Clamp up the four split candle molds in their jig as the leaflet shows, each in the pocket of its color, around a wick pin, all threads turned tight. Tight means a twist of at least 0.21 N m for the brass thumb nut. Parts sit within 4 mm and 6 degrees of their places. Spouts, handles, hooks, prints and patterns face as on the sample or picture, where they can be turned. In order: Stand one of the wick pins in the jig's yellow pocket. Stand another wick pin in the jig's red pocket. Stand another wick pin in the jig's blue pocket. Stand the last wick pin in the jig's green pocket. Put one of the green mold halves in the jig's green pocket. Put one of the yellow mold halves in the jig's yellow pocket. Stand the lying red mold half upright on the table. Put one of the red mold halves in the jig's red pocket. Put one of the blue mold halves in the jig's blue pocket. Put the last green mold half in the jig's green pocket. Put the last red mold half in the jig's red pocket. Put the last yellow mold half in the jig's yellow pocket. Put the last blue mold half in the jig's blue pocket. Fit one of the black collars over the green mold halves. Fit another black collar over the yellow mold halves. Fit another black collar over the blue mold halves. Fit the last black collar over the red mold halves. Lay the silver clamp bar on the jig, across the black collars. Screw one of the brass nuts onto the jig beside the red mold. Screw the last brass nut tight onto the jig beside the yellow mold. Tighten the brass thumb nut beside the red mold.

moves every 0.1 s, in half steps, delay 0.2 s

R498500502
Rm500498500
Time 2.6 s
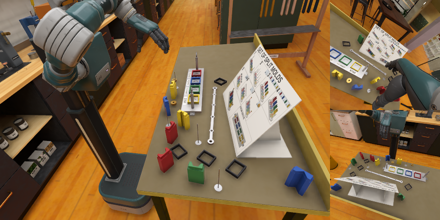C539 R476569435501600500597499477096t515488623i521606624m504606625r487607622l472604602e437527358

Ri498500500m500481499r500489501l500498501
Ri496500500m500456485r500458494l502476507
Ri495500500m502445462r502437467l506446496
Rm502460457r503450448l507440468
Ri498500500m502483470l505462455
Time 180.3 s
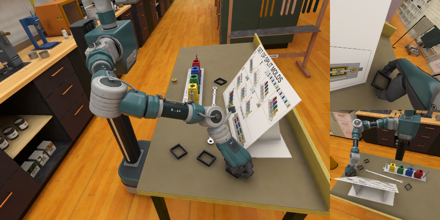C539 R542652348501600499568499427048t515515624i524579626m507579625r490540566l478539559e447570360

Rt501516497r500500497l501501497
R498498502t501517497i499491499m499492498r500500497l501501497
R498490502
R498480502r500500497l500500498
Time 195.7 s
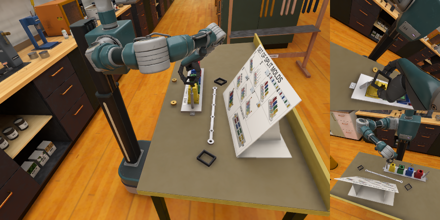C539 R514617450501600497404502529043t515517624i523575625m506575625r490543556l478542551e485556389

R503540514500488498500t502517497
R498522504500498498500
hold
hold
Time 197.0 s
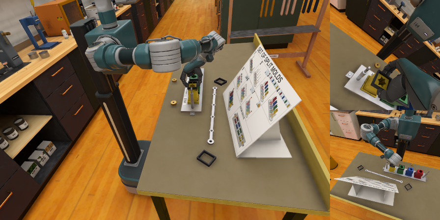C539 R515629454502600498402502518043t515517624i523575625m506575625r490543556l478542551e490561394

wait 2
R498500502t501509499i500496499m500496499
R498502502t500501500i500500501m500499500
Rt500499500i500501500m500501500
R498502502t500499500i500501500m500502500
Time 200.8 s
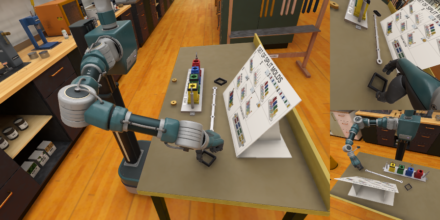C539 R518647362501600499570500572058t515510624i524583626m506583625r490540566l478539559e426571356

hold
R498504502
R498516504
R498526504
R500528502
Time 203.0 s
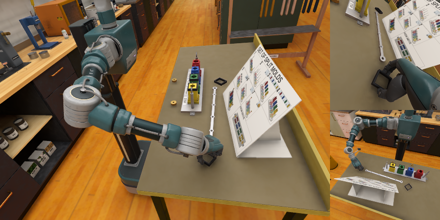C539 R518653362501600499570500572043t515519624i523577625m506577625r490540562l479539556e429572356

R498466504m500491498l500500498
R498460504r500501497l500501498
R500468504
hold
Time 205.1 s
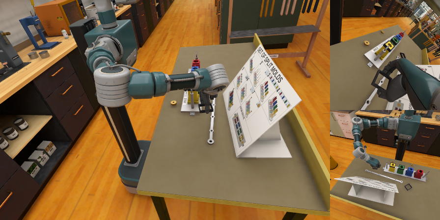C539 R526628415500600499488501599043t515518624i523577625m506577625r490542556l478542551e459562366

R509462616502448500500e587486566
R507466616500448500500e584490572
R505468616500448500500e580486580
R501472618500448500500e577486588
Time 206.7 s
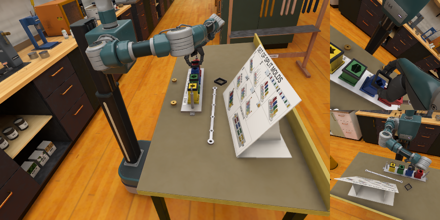C539 R524623499501600499401501516043t515518624i523577625m506577625r490542556l478542551e504569433

hold
hold
hold
hold
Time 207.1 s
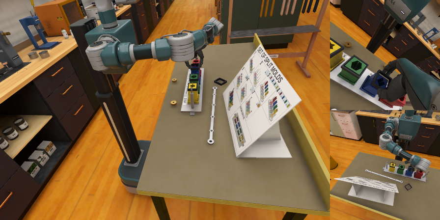C539 R524625499502600499401502516043t515518624i523577625m506577625r490542556l478542551e504571433

hold
R498500500
R498500498
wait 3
R498502502500502502500
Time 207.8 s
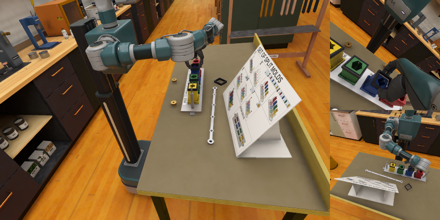C539 R524625499502600499401502516043t515518624i523577625m506577625r490542556l478542551e504571432

R498504500502504502500
R498504500
R498506500
R496512500
R498518502
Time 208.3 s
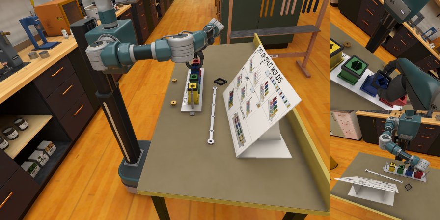C539 R524626499501600500402501518043t515518624i523577625m506577625r490542556l478542551e504572432

R498514500
hold
hold
Rt502517497r500501500
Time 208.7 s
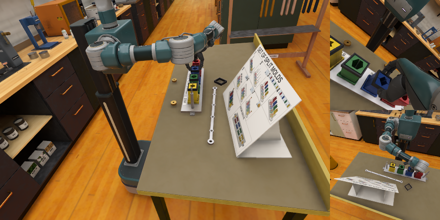C539 R524629499501600500402501518043t514518624i523577625m506577625r490542556l478542551e504573432

hold
R498500500t501509499i500496500m500495499
R498502500t499500500i500499500m500499500r500499500
R498504500t500499500i500501500m500501500
Rt500499500i500502500m500502500
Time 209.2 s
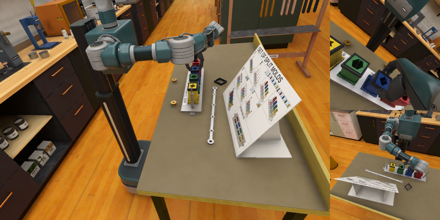C539 R524629499501600500402501518045t514517624i524577626m506577625r490543556l478542551e504573432

Rt500499500i500503500m500503500
Rt500498500i500503500m500503500
Rt500494500i500505500m500505500r500499503l500498503
Rt501495500i500503500m500503500r500499504l500499503
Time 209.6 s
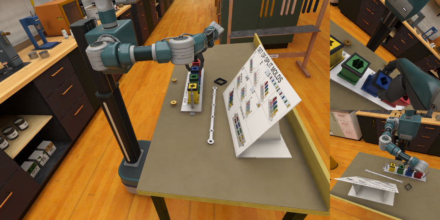C539 R524630499501600500402501518050t514515624i524580626m506580625r490542556l478542551e504574432

Rr500497505l501498505
Rr500499506
R498490502500502500500l500500503
R500474502500506500500r500501503l500500503
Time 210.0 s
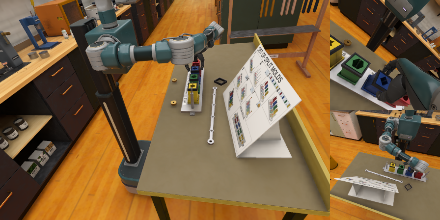C539 R524630499501600500402501518057t515511624i524583626m506583625r490539562l479540556e504574432

R506462506500522500500r500500502l500500502
R519462511500548500500
R529472512500570500500r500500501l501500501
R535484511500580500500
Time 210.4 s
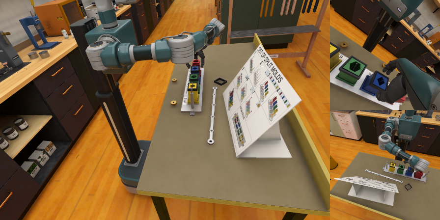C539 R526624500501600500406501533057t515511624i524583626m506583625r490540566l478540558e503571429

R537496507500582500500l500499501
R539506505500584500500
R542514501500584500500
R544520497500584498500
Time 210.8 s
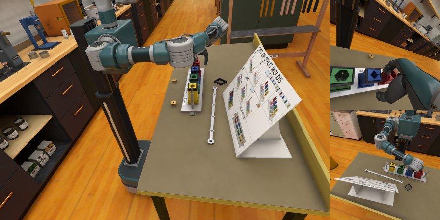C539 R533622502500600499438501579057t515511624i524583626m506583625r490540566l478539560e502572420

R546524494500584498500
R546526492500584498500
R545530490500584500500
R545534490500584500500e492414495
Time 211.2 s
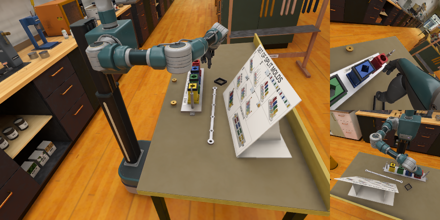C539 R543626501500600499492501600057t515511624i524583626m506583625r490540566l478539560e499572411

R545536490500582498500
R547536488498580498500
R539542491500574500500
R535544491500564498500e504426580
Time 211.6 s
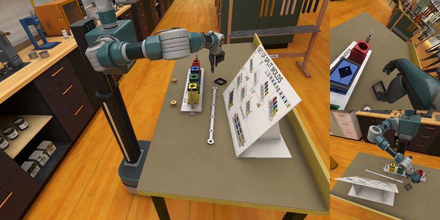C539 R552634498500600500546500589057t515510624i524583626m506583625r490540566l478539560e498556413

R529544492498556498500e505442588
R524542494498546498500e507478568
R516540497500532500500e510516531
R508532497500518500500e511528507
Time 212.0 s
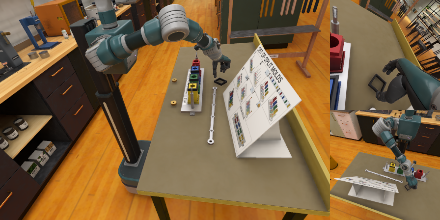C539 R559642496501600499577500564057t515510624i524583626m506583625r490540566l478539560e499546427

R502518498500508500500
hold
hold
hold
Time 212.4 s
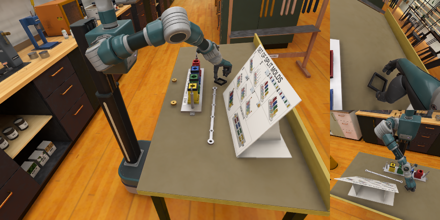C539 R561647496500600500582500558057t515510624i524583626m506583625r490540566l478539560e500549428

R498512502
R496524502e506528494
R496530502e507538489
R498526502e507540487
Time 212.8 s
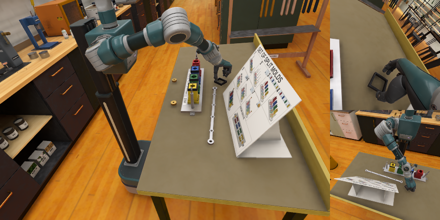C539 R560649496501600500582500558057t515510624i524583626m506583625r490540566l478539560e501551428

R498516502
hold
hold
hold
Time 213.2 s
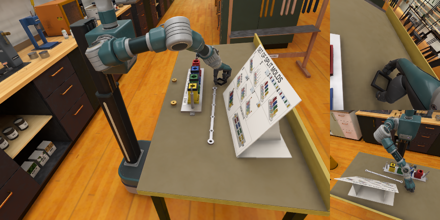C539 R560652496501600500582500558057t515510624i524583626m506583625r490540566l478539560e501556426

R496502500t500506500i500495500m500494500
R496504500t500511500i500489500m500490500e502514494
Rt500505500i500498500m500498500e501516492
Rt500499500i500499500m500499500
Rt500505499i500497499m500497499r500500499l501500499
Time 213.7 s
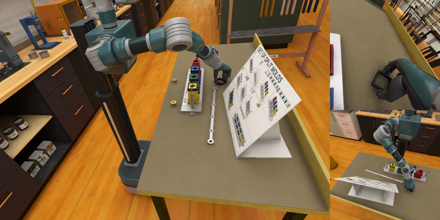C539 R560653496501600500582500558046t515516625i524577626m506577625r490540566l478539560e501557425

Rt501512498i500493499m500493498r500500497l501501498
Rt501518497i499490499m500491498l501500497
R498498502i499491499r500500497l501500497
R498492502t501517497i499490498m500491498r500500497l501500497
R498480502r500500497e497500486
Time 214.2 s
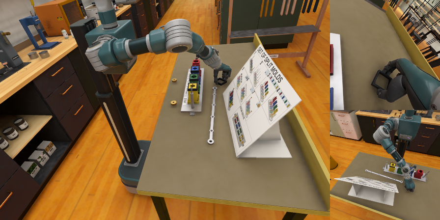C539 R560653496501600500582500558044t515517624i524576625m506576625r490540563l479539557e501558425

R498466502r500500497l500500498e496502478
R496462500e494502472
R498472500i499491499r500501497l500500498e497502484
hold
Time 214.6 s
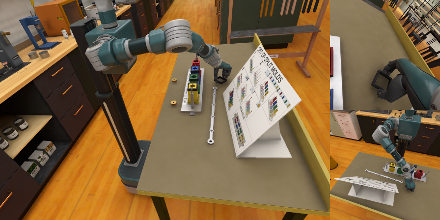C539 R560647496501600500582500558043t515517624i524575625m507576625r490540560l479539554e501557421

hold
Rr499501499l500501499
hold
R494494504500494500500
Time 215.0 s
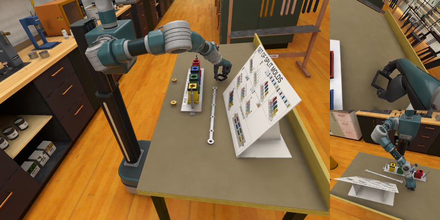C539 R560646496501600500582500558043t515517624i524575625m507576625r490541557l479540552e500557421

R489486509500480498500r500501499l500501499e499518482
R481474515500462498500e496528468
R472468522500444500500e495550460
R468458527500434502500e495572462
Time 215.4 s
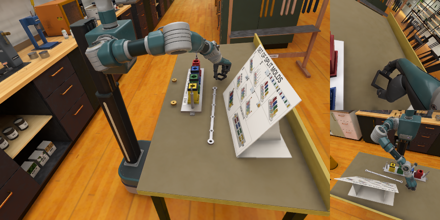C539 R559644497501600500574499568043t515517624i524575625m507576625r490542556l478541551e500560417

R464456529500426502500e498580476
R464452529500420500500e502562500
R462450533500416500500e510540527
R463448535500416500500e513522543
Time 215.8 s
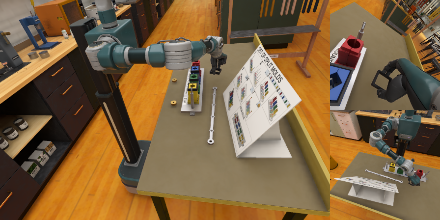C539 R552635502500600499534500594043t515517624i524575625m507576625r490542556l478541551e499572413

R461452535500416500500
R462452533500418500500
R460456533498418500500e518490581
R460458533498418500500e515476587
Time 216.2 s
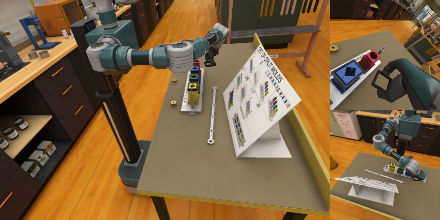C539 R545625509500600499477501597043t515517624i524575625m507576625r490542556l478541551e502575422

R459462535498418500500
R459470535498418500500
R456484533498418500500
R456498533498420500500e491496597
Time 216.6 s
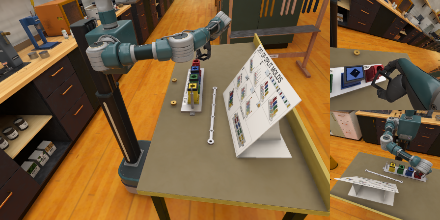C539 R537618515501600498428502570043t515517624i524575625m507576625r490542556l478541551e504572440

R458522529498426500500e491502589
R464538525498438500500
R477542512500462500500
R490534503e497508516
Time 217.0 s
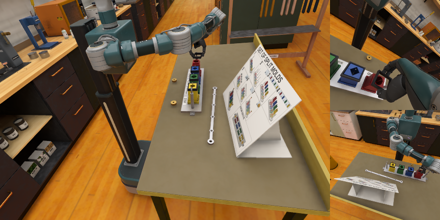C539 R529621521502600497403502526043t515517624i524575625m507576625r490542556l478541551e503572457

R500520494500498498500e500498502
R500506496
hold
hold
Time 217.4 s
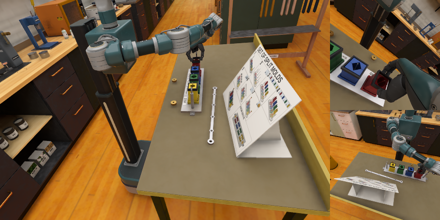C539 R528626522502600497402503519043t515517624i524575625m507576625r490542556l478541551e502573459

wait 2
R494500500502498502500
R492502501e500522502
R494506500502498502500
R496508498
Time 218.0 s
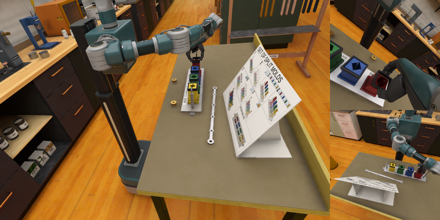C539 R528626522502600498402502518043t515517624i524575625m507576625r490542556l478541551e502574458

R498512498
R498516498
R498514498
hold
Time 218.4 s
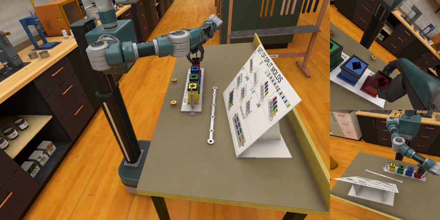C539 R528628522501600499402501518043t515517624i524575625m507576625r490542556l478541551e502577458

Rt502518497r500501499l500501500
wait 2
R498500500t501509499i500496499m500496499e498494502
R498502500t499500500i500499500m500499500r500499500l500499500e498496502
Rt500499500i500501500m500501500e498498502
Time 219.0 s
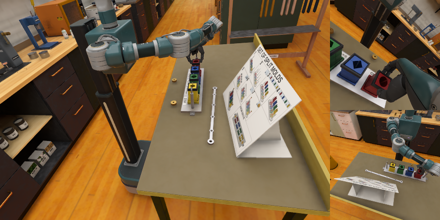C539 R528629522501600499402501518043t515517624i524575625m507576625r490543556l478542551e502577459

R498502498t500499500i500502500m500502500
Rt500499500i500503500m500503500
Rt500498500i500503500m500503500
R496500500t500495500i500505500m500505500r500499502l500500502
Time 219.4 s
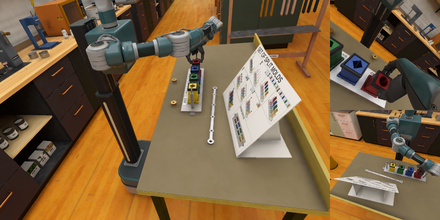C539 R528629522501600499402501518048t515515624i524577625m507578625r490542556l478541551e502577459

Rr500499506l501499503
Rr500499505l501498506
R498496498t500499500
R498484498r500501504l500500503
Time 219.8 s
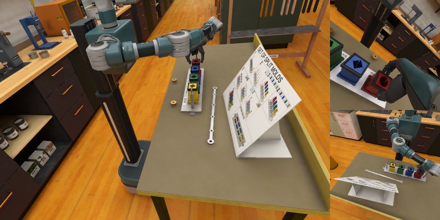C539 R528630522501600499402501518057t515511624i524582625m507582625r490541560l478540553e502577459

R499468492l500500502
R502452468r500500502
R505446437r500500502l501500502
R511452411500502500500r500499501e512474417
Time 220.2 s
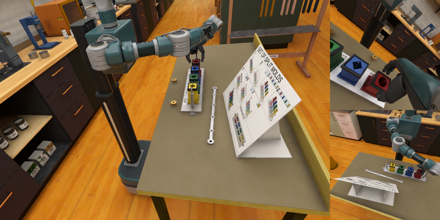C539 R528626521501600499402501518058t515510624i524583625m507583625r490541564l478539558e503575456

R514464397r500499501
R516480390500502500500r500499501
R514494389500502500500
R516506390500504500500
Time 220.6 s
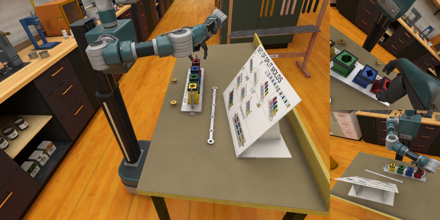C539 R531617503501600499402501519058t515510624i524583625m507583625r490540566l479539560e504571438

R516516390
R516524392500502500500e486502427
R516530394500504500500
R514532397
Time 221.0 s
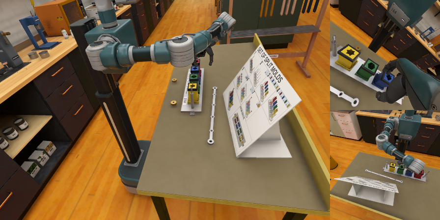C539 R535619481502600500402502521058t515510624i524583625m507583625r490540566l479539560e502573420

R512536397500504500500e481492441
R508538397e480488445
R506540399e478502450
R499550404e474524450
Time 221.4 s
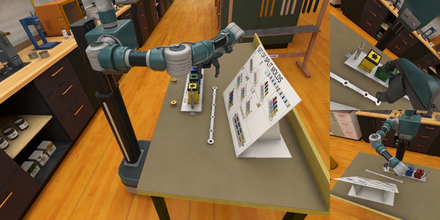C539 R538626459501600500403501523058t515510624i524583625m507583625r490540566l479539560e497571407

R495554406e474526454
R490562417e479526461
R487566431
R489558457
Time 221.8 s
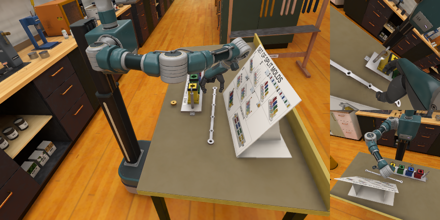C539 R538636439501600500403501524058t515510624i524583625m507583625r490540566l479539560e492576398

R492540477
R496522494
R498508500
hold
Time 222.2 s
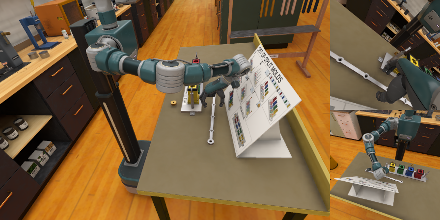C539 R537646431501600500403501523058t515510624i524583625m507583625r490540566l479539560e490581395

hold
hold
hold
R498498504
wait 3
R498510502t500503500i500497500m500497500
R498522502t500509500i500491500m500492500
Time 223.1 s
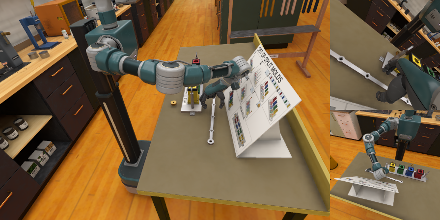C539 R537647431502600500403502523058t515510624i524583625m507583625r490540566l479539560e490581395

R498530502t500512500i500488500m500488500
R498526502t500511500i500488500m500488500
R498516504t500510500i500495500m500490500
R498506504t500503500i500495500m500495500
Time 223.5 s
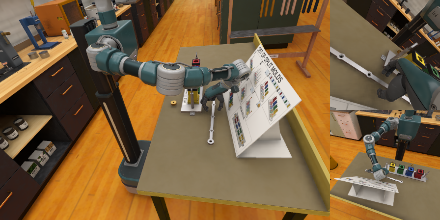C539 R537652431501600500403501524035t515521625i524571625m507571625r490540566l479539560e491584396

Rt500504500m500497500
Ri500498500
Rt501508498i499496499m499496499r500501498l500500499
R498500500t500505500i500495500m500495500r499500500l500499500
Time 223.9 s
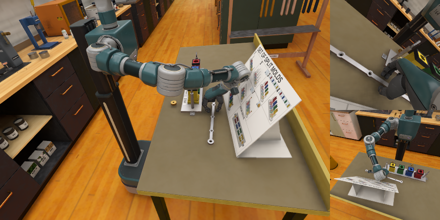C539 R537653431501600500403502523024t515526625i524566625m507565625r490540566l479539560e491584396

R498502500t500504500
Ri500496501m500496501r500500501
R498502502t500504500i500495500m500495500
Rt500504500i500494500m500495500
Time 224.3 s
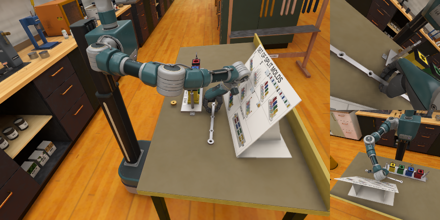C539 R537653431502600500403502523014t515532624i524562626m507560625r490540566l479539560e491584396

Rt500499500i500493499m500495500
Ri500493500m500500499
Rt500504499i499498499m500498499l500501500
Rt501511497i499498498m500497498r500500499l500501499
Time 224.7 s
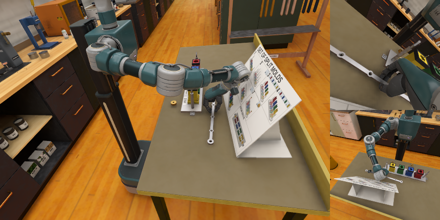C539 R537653431501600500403501523010t515531625i524556626m507556626r490540566l479538560e491584396

Rt501515496i499496498m499494498r500500497l501500497
Rt501514496i499494498l501500497
Rr500500497
R498500502m500494497r500500497l501500497
